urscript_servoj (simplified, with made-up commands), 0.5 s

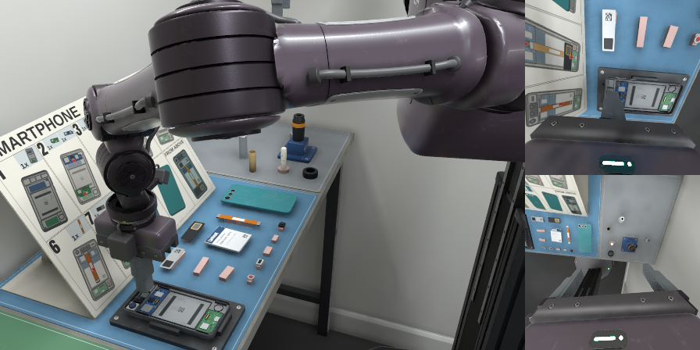R joints 1 141 26 122 -74 54 142, 366 -276 378, 0 0 -100, 0 -100 0, 110. L joints 96 37 -118 90 -66 5 41, 512 205 45, 0 0 -100, -98 20 0, 0. Torso joints 708. Base. Camera 234 730 548, 15 -86 -48, -99 -17 -1
right: servoj([0.0143, 2.4541, 0.4482, 2.1289, -1.2854, 0.9405, 2.4844])
right: rq_move(0)
left: servoj([1.6797, 0.6458, -2.0519, 1.5719, -1.1488, 0.0800, 0.7226])
left: rq_move(255)
set_torso([0.708])
set_base([0.000, 0.000, 0.0000])

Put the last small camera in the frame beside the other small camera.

right: servoj([0.0173, 2.4576, 0.4488, 2.1247, -1.2888, 0.9464, 2.4795])
left: servoj([1.6927, 0.5465, -1.9869, 1.8077, -1.2009, 0.0189, 1.0518])
left: rq_move(199)
set_torso([0.705])
set_base([0.000, 0.000, 0.0002])
